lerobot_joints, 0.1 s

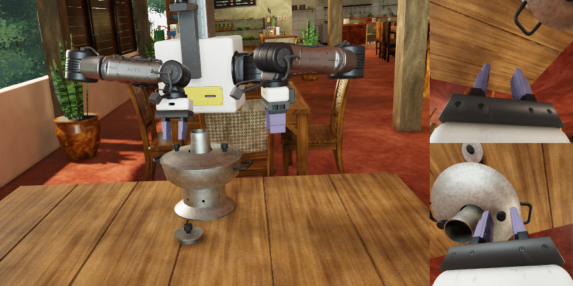R joints 101 7 -97 97 82 -83 88, 505 73 218, 31 1 -95, 3 -100 0, 34. L joints 98 58 -89 96 95 -98 -32, 533 364 254, 0 0 -100, -94 -34 0, 42. Torso joints 287. Base. Camera 1611 530 526, -92 -28 -27, -27 96 -7
{"right_j1.pos": 101.0, "right_j2.pos": 7.4, "right_j3.pos": -96.6, "right_j4.pos": 96.5, "right_j5.pos": 82.2, "right_j6.pos": -82.8, "right_j7.pos": 88.4, "right_grip.pos": 36, "left_j1.pos": 98.4, "left_j2.pos": 58.3, "left_j3.pos": -88.5, "left_j4.pos": 95.9, "left_j5.pos": 95.3, "left_j6.pos": -98.0, "left_j7.pos": -32.0, "left_grip.pos": 45, "t1.pos": 286.8, "forward.pos": 0.0, "left.pos": 0.0, "turn_left.pos": 0.0}

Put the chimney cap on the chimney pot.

{"right_j1.pos": 103.4, "right_j2.pos": 11.1, "right_j3.pos": -94.2, "right_j4.pos": 96.5, "right_j5.pos": 85.1, "right_j6.pos": -85.0, "right_j7.pos": 84.2, "right_grip.pos": 79, "left_j1.pos": 95.6, "left_j2.pos": 53.4, "left_j3.pos": -88.9, "left_j4.pos": 91.7, "left_j5.pos": 93.5, "left_j6.pos": -95.3, "left_j7.pos": -38.5, "left_grip.pos": 44, "t1.pos": 286.7, "forward.pos": 0.0, "left.pos": 0.0, "turn_left.pos": 0.0}
